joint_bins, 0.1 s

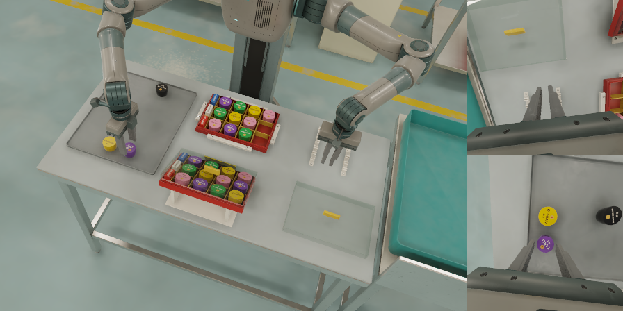R joints 96 25 -107 59 -77 81 -56, 775 -236 60, 0 0 -100, -100 3 0, 56. L joints 107 62 -110 97 -83 84 35, 595 447 102, 0 0 -100, 2 -100 0, 17. Torso joints 637. Base. Camera 1521 318 1277, -57 -13 -81, -33 94 8

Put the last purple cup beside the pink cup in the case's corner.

127 128 128 128 127 127 128 111 128 128 128 128 128 128 128 34 128 128 128 128
